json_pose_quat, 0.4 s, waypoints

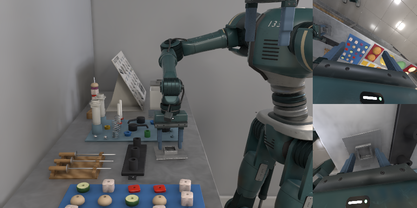R 443 -18 906, 0 -1 -100, 99 -17 0, 59. L 351 348 1294, 0 0 -100, 0 100 0, 110. Base. Camera 763 942 1341, -26 -93 -27, -96 27 0
{"right": {"position": [0.443, -0.018, 0.906], "rotation": [0.005, 0.765, 0.644, -0.002], "gripper": 0.059}, "left": {"position": [0.351, 0.348, 1.294], "rotation": [0.000, -0.001, 1.000, -0.001], "gripper": 0.110}, "base": [0.000, 0.000, 0.000]}

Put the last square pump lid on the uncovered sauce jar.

{"right": {"position": [0.442, -0.018, 0.893], "rotation": [0.005, 0.765, 0.644, -0.001]}}
